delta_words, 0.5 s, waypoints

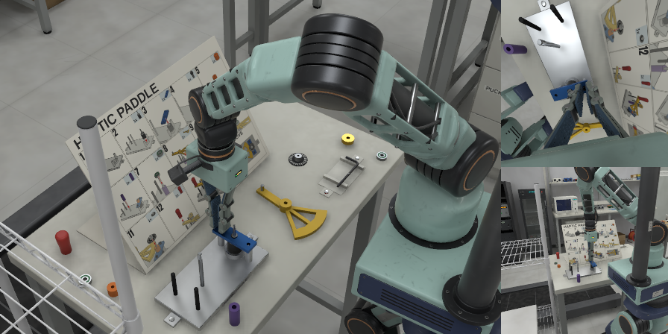R -60 925 824, 0 100 0, -79 0 62, 8. Base. Camera 1008, 0 69 72, 100 0 0

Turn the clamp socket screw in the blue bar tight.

R right 1 up 2 away 1 tipaway 1 cw 48 close 8 B500500500
